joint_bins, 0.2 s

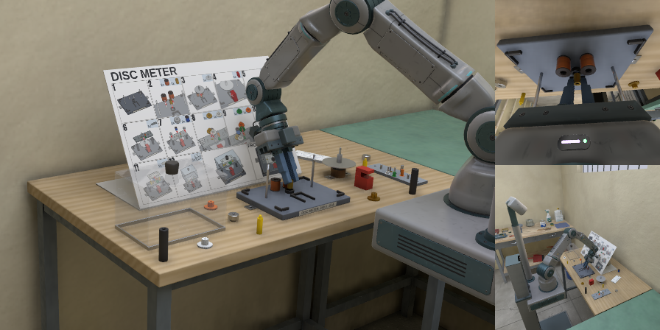R joints -28 50 -18 91 20 74 1, 488 154 53, -53 0 -85, 0 -100 0, 13. Torso joints 557. Base. Camera -737 1322 631, 73 -61 -31, -63 -78 5

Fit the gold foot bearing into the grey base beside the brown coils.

128 129 128 128 128 127 128 7 128 128 128 128
